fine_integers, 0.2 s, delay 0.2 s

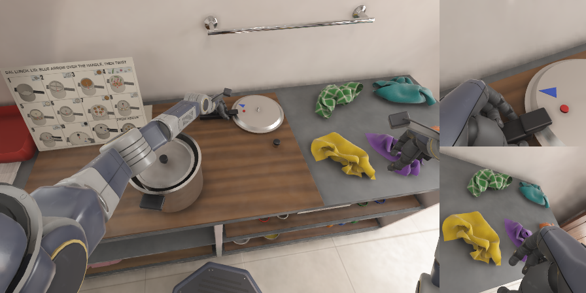R 458 -344 255, 0 0 -100, 94 -34 0, 19, tips 15 23 124, 15 71 126, 6 44 74, -10 40 66, -22 39 59. L 744 116 29, 14 -47 -87, -96 -28 0, 17, tips 15 -22 124, 15 -66 126, 6 -43 74, -10 -40 66, -21 -39 60. Base. Head 12 54. Camera 106 14 694, 57 12 -82, 20 -98 0
45793,-34428,25499,-25740,-17995,61,1903,1512,2323,12448,1548,7074,12551,616,4379,7396,-981,4034,6583,-2161,3875,5909,74383,11639,2943,22213,-16692,5850,1707,1521,-2236,12441,1542,-6554,12584,608,-4332,7372,-983,-4000,6605,-2121,-3900,5951,0,0,0,2012,9509

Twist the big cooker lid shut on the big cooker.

45767,-34412,25515,-25746,-17999,65,1886,1495,2313,12448,1545,7011,12556,577,4334,7338,-993,4012,6578,-2139,3877,5922,74330,11646,4118,22211,-16692,5844,0,1930,-6325,10833,2159,-2974,10761,612,-4342,6908,-980,-3995,6140,-2072,-3900,5645,7,-1,0,2009,9509
